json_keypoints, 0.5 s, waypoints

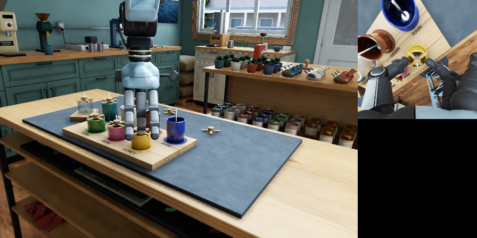R 526 -139 100, -3 -3 -100, -72 -70 4, 42, tips 0 -34 176, 30 124 157, 0 31 178, -30 124 157. Camera -6 -642 365, 77 54 -32, 58 -81 3
{"arm": {"points": [529.4, -135.8, 219.9, 548.0, -117.4, 98.8, 503.7, -160.4, 101.2], "thumb": [0.0, -33.9, 175.9], "index": [30.3, 124.2, 157.2], "middle": [0.0, 31.2, 178.2], "ring": [-30.3, 124.4, 157.2]}}

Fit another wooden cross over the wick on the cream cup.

{"arm": {"points": [541.8, -129.1, 281.8, 558.3, -107.9, 160.7, 519.2, -156.9, 163.0], "thumb": [0.0, -33.7, 175.7], "index": [30.3, 124.3, 157.1], "middle": [0.0, 31.2, 178.7], "ring": [-30.3, 124.2, 157.4]}}
